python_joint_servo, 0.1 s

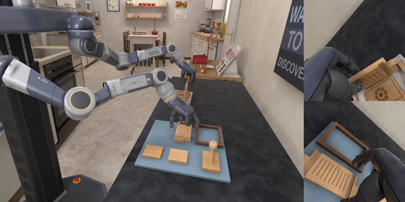R joints -32 65 -42 38 10 -70 50, 577 213 63, 0 0 -100, 98 19 0, 77, tips 15 1 125, 24 92 126, 6 93 125, -10 40 66, -21 39 60. L joints 81 68 -58 59 62 -66 -27, 474 660 116, -2 14 -99, -99 -16 0, 7, tips 15 -34 124, 24 -56 126, 6 -56 125, -10 -42 56, -22 -41 51. Torso joints 489. Camera 751 -496 477, -38 84 -39, 91 42 2
right.servo_j([-0.560, 1.136, -0.729, 0.668, 0.176, -1.214, 0.866])
right.gripper.move(0.077)
right.move_thumb(0.015, 0.001, 0.125)
right.move_index(0.024, 0.092, 0.126)
right.move_middle(0.006, 0.093, 0.125)
right.move_ring(-0.010, 0.040, 0.066)
right.move_little(-0.021, 0.039, 0.060)
left.servo_j([1.407, 1.186, -1.016, 1.026, 1.087, -1.146, -0.469])
left.gripper.move(0.007)
left.move_thumb(0.015, -0.034, 0.124)
left.move_index(0.024, -0.056, 0.126)
left.move_middle(0.006, -0.056, 0.125)
left.move_ring(-0.010, -0.042, 0.056)
left.move_little(-0.022, -0.041, 0.051)
torso.move(0.489)

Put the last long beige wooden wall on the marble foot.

right.servo_j([-0.561, 1.133, -0.729, 0.663, 0.174, -1.206, 0.868])
right.move_little(-0.021, 0.039, 0.059)
left.servo_j([1.405, 1.187, -1.012, 1.019, 1.093, -1.145, -0.474])
left.gripper.move(0.000)
left.move_thumb(0.016, -0.046, 0.121)
left.move_index(0.022, -0.050, 0.123)
left.move_middle(0.006, -0.051, 0.123)
left.move_ring(-0.011, -0.042, 0.056)
left.move_little(-0.021, -0.041, 0.051)
